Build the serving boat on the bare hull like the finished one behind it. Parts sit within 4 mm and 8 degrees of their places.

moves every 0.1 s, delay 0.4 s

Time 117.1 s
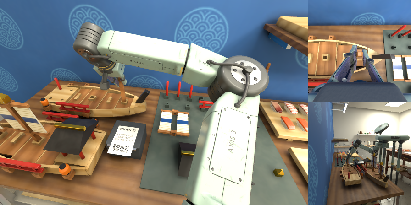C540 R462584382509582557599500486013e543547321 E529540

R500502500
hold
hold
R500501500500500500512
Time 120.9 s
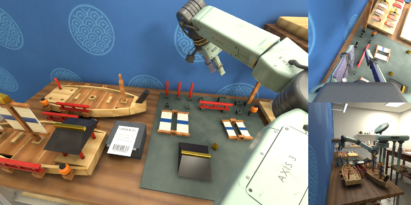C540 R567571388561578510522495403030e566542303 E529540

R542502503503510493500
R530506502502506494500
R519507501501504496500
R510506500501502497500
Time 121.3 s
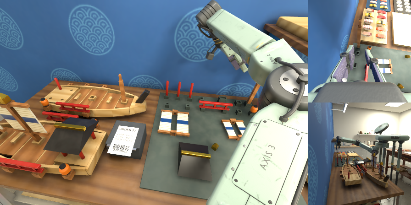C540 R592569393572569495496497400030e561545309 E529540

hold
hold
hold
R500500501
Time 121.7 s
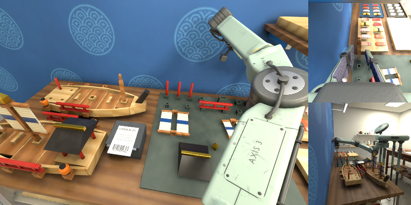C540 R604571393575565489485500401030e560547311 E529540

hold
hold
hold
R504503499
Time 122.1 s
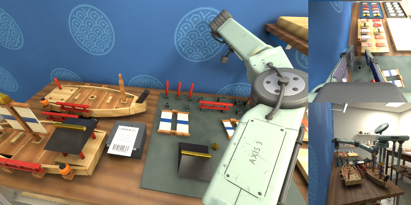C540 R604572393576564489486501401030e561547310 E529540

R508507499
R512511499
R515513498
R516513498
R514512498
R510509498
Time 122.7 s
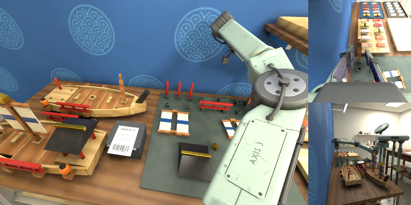C540 R607574393576564489486501401030e562549310 E529540

R506505499
hold
hold
R500500500500500501470
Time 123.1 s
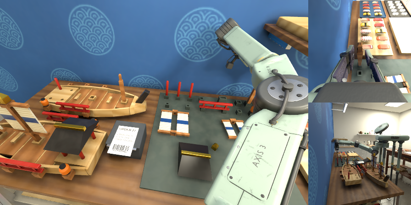C540 R613579392576564489486500401030e565551309 E529540

hold
hold
hold
hold
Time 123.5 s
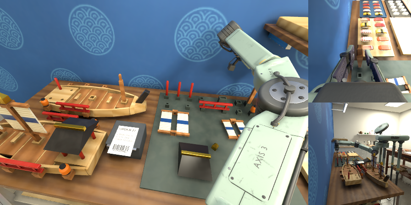C540 R614580392576564489486500401030e565551309 E529540

hold
hold
hold
R500492500
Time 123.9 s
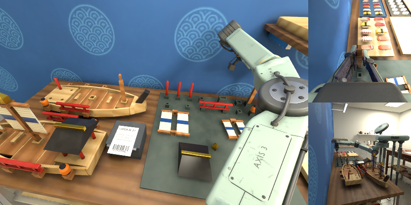C540 R614580392576565489486500401013e565552309 E529540

R499484500
R498477500
R497475501
R489478503500500499500
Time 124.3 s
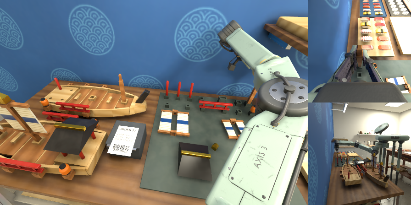C540 R614580392576565489486500401012e564551309 E529540

R477483506500499499500
R461492510503497500500
R448499513506496502500e498496499
R441502514508495503500
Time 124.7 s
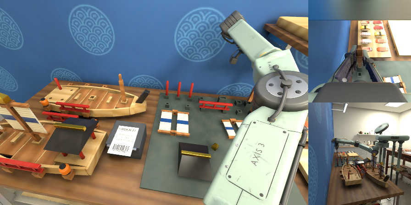C540 R613570392575565489485500401012e560547310 E529540

R440504514509494503500
R440503513511493503500
R439502512512492503500
R439498510512491503500
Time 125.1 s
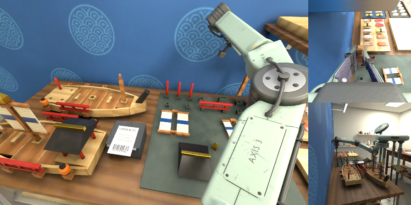C540 R594567397575566497491506401012e559545310 E529540

R439494509512491503500e497498502
R440489507511490503500e495498503
R440486506509488502500
R441482503506485500500
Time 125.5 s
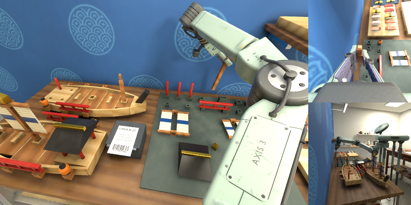C540 R568568401572567516501522403012e558542309 E529540

R442479500503482499500
R443480498500480498500
R443482497499480497500
R441485496498480496500e487498508
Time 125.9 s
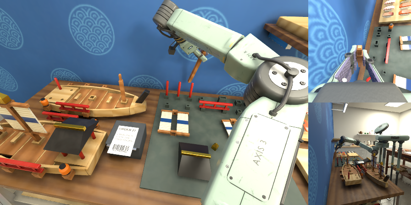C540 R541563404565565538517537409012e555540310 E529540

R441488496498480495500e486507514
R441494495497480495500e484506513
R442498494497480495500e482500510
R440499494496479495500e480497509
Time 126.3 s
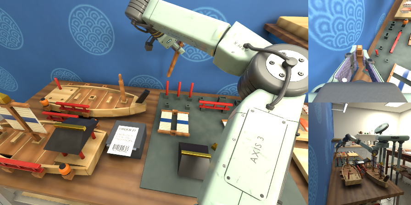C540 R516554402554563556544536418012e550536312 E529540

R441501494496480495500e479498510
R440504493496480494500e476505514
R440506492496480494500e474513518
R439506492497481495500e472511516
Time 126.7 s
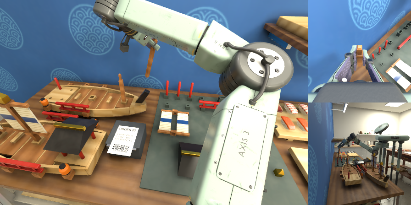C540 R491552399540562568569528434012e542537316 E529540

R441506492498483495500e470504511
R439505490498483494500
R440505490498485494500
R444507490498488494500
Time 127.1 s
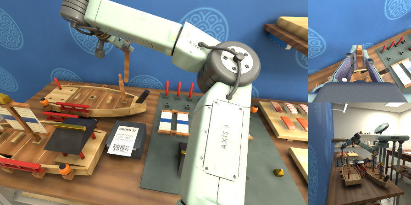C540 R464554396524563574588518456012e530540323 E529540

R450509491498491493500
R463512493498494495500
R478515495499496497500
R491515498
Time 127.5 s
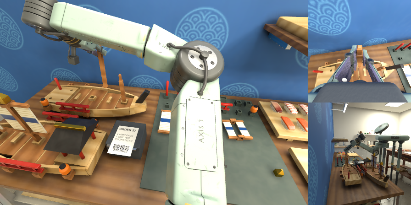C540 R438556391512564576597508477012e513539325 E529540

R496512500e498508504
R499506500
R500502500
hold
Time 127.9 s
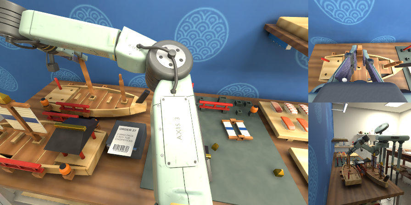C540 R424562388511565576599500485012e504541326 E529540

hold
hold
R500501500
R500502500
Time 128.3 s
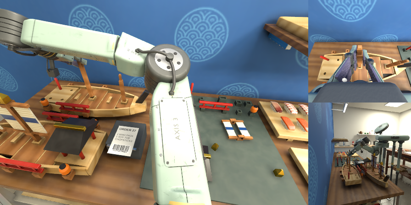C540 R423564388511565576599501485012e504542327 E529540

R500504500
R500505501499500500500
R500505501
R500505500
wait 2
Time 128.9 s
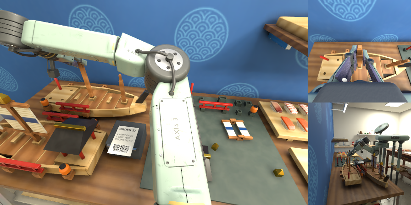C540 R423566388511565575599501485012e504543327 E529540

R500500500
hold
R500501500
R500504500
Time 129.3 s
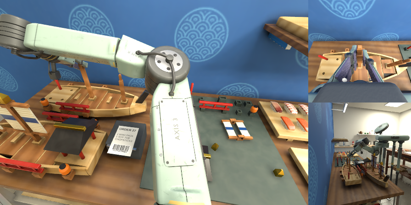C540 R423567388511565575599501485012e504543327 E529540

R500507500
R500511500
R500514499
R500514500
R500513500
R500509500
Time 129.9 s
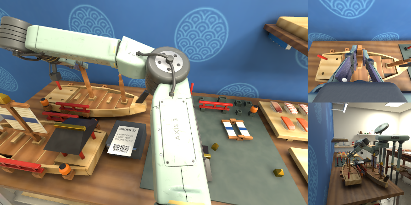C540 R423569388511565575599501485012e505545328 E529540

R500505500
R500502500
hold
hold
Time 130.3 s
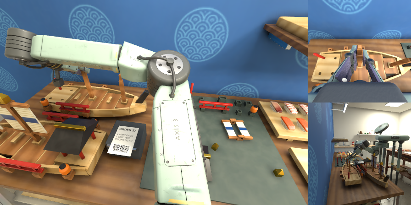C540 R423575388511565575599501485012e506547329 E529540

hold
R500501500500500500512
hold
hold
hold
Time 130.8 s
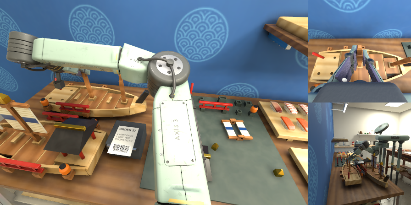C540 R423576388511565575599501485012e506547329 E529540

R500498497
R499493492
R498487486
R496483480
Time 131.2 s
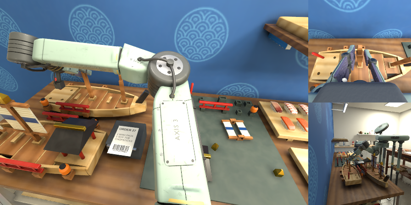C540 R423576388511565575599501485025e506547329 E529540

R498481476499502501515e497492496
R502481474498505505500
R511486474496508509500
R525494475495511511500
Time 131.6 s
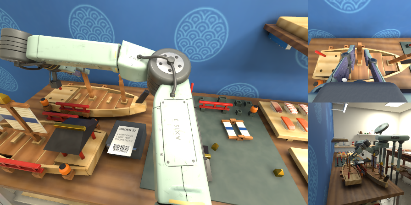C540 R423571383510565575599501486025e505544328 E529540

R537503478493513513500
R545510481492516515500e541515503
R548513485491518516500e544513499
R549516488491520516500e548506492
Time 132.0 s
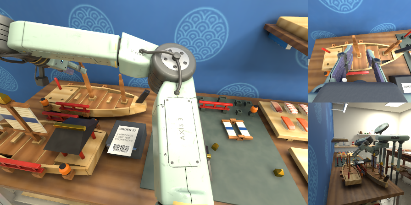C540 R428565371511570571596511475040e510542327 E529540

R549516490491521515500e547502487
R547515492490521514500e545501484
R546515494490522514500e542506485
R545515495490523513500e540502481
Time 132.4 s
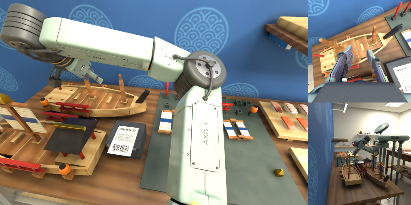C540 R448570364509580559582528450040e529546326 E529540

R544514495490522511500e537501479
R545513496490523511500e534509482
R544512497490523510500e531507481
R543511498490524508500e528497476
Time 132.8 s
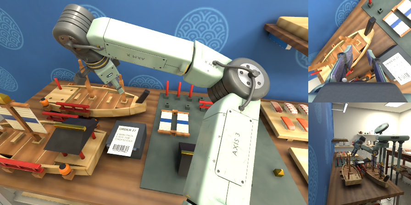C540 R468577362508589544555533423040e548547319 E529540

R543510497490524507500e525499477
R542508497490524507500
R544508499490525506500
R544507500490525504500
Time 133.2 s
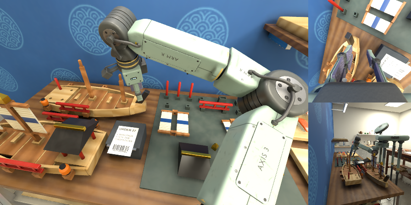C540 R487582361507596527519525405040e562549310 E529540

R544507499490525503500e513492480
R543505499490524502500e510487480
R544503500490524501500e508493485
R545504501489525500500
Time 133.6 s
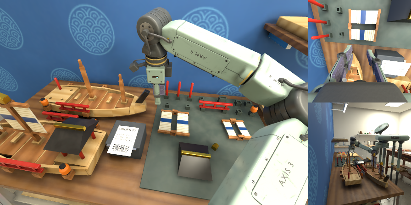C540 R506585360505599510481511402040e572551302 E529540

R545504501489525499500
R545503501490524498500
R545503502490523496500
R547503503489524495500
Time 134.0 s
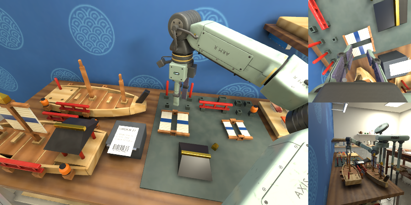C540 R525587360503600492446495416040e576548295 E529540

R548504505489524495500e494495505
R547506506489523494500e488487507
R549509507489522492500e482484512
R549512508490521491500e478487519
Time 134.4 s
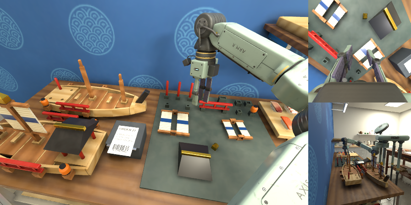C540 R546589362501597475419486443040e576548294 E529540

R546517509490520491500e474495526
R543523510491519491500e473506532
R533526508494515492500e480514527
R521526503497510493500
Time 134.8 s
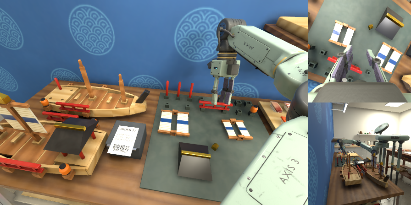C540 R566593365499591459404488475040e569543300 E529540

R512523498499506495500
R505518495
R501512496500500499500
R500506498
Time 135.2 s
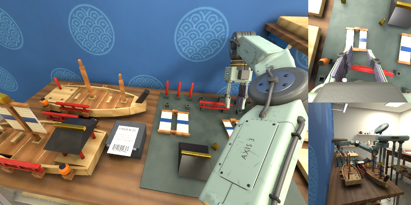C540 R581602368498587450400498500040e561548310 E529540

hold
hold
hold
hold
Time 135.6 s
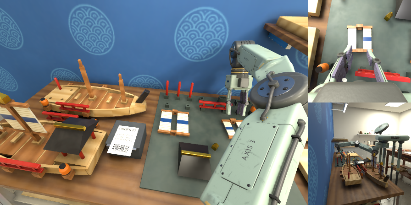C540 R583608366499586450400500502040e563549309 E529540

R500503499
R500507496500501500500
R500510494
R500511494
R500509495
R500506497
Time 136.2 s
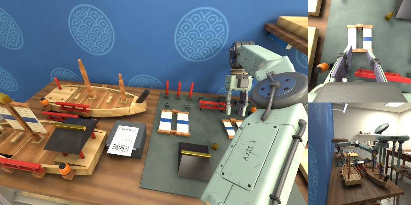C540 R582609366499587450400500502040e564549308 E529540

R500502499
hold
hold
R500500500500500500472
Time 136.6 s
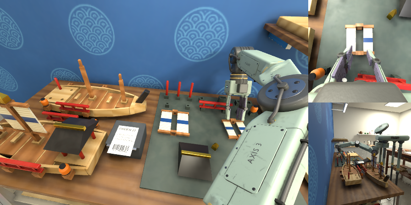C540 R583613363499586450400500503040e566549306 E529540

hold
hold
hold
hold
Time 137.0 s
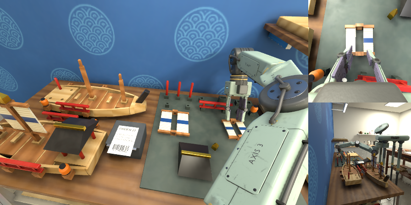C540 R582614363498587450400500503038e566549306 E529540

hold
hold
hold
hold
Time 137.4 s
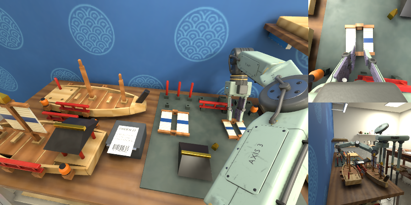C540 R582614363498586450400500503023e566549306 E529540

hold
R500492500
R499483500501500500500
R493474499505500499500e504483487
R486468499509499499500e507475477
R474463498513500498500e509470467
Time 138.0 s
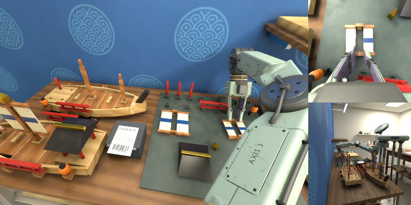C540 R582612363498586450400500503023e566548306 E529540

R461463498516501498500e514477462
R451465498518502498500e518487461
R448469499520502498500e520499467
R446471500521502498500e520509475
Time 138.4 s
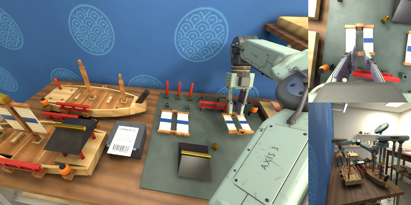C540 R576600363501592461400502502023e569538296 E529540

R445471501522503498500e518515484
R446472502522503498500e513516493
R447473502522502499500e507510498
R446473503523502499500e502506503
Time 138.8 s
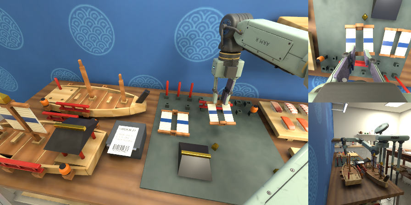C540 R554585362504599491400505505023e577536282 E529540

R446472504523502499500e498506511
R447472505522502499500e494502515
R446471506523502499500e489499521
R446470507523501499500e484496524
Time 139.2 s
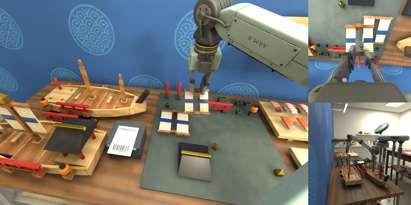C540 R530573362508597525401505511023e580540280 E529540

R445470508523501499500e478498532
R447471509521500498500e473492530
R445471511521499498500e467491533
R445473513519499498500e462493535
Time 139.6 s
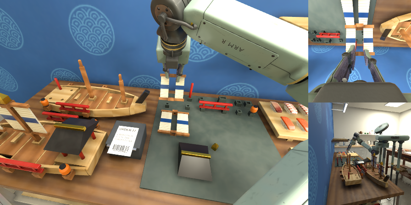C540 R507560364510582556401502515023e575540289 E529540

R444476515518499498500e457495536
R447484516513499498500e457494531
R454493515508499499500e460502529
R468504511504499500500e472508522
